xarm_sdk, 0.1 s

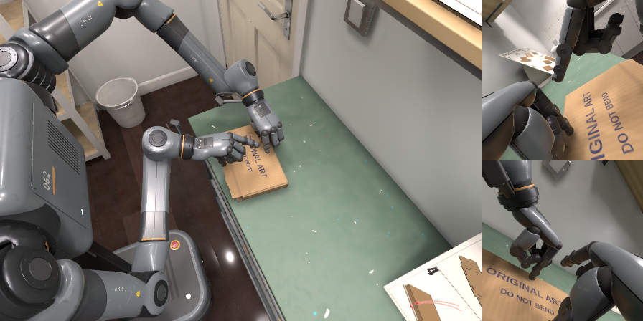R 484 30 78, 53 -17 -83, 78 -27 56, 70, tips 17 -12 122, 29 105 124, 6 43 75, -13 40 67. L 580 48 41, 6 -32 -95, -16 93 -33, 0, tips 23 -44 81, 24 -50 125, 6 -44 75, -13 -40 67. Base. Camera 368 -411 756, 14 53 -84, 93 -36 -6
right.set_servo_cartesian([484.2, 30.3, 78.5, 146.1, -0.5, 71.0])
right.set_gripper_position(617)
right.move_thumb(16.5, -11.8, 122.2)
right.move_index(29.0, 105.3, 123.7)
right.move_middle(5.6, 43.5, 74.8)
right.move_ring(-13.1, 40.2, 66.8)
left.set_servo_cartesian([580.4, 47.8, 41.3, -160.9, 0.5, -170.1])
left.set_gripper_position(0)
left.move_thumb(23.3, -43.9, 80.6)
left.move_index(23.7, -49.8, 124.6)
left.move_middle(5.6, -43.6, 74.9)
left.move_ring(-13.1, -40.3, 67.2)
base.move(0.0, 0.0, 0.0)

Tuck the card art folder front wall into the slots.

right.set_servo_cartesian([485.6, 30.9, 77.6, 146.2, -0.4, 71.0])
right.set_gripper_position(389)
right.move_thumb(14.6, 20.2, 126.2)
right.move_index(28.7, 105.0, 124.2)
right.move_middle(5.6, 43.4, 74.8)
right.move_ring(-13.0, 39.9, 67.3)
left.set_servo_cartesian([579.7, 51.0, 30.1, -161.8, 0.5, -170.1])
left.move_thumb(23.5, -44.6, 80.6)
left.move_index(23.5, -47.2, 122.7)
left.move_middle(5.6, -43.4, 75.1)
left.move_ring(-12.9, -39.9, 67.9)
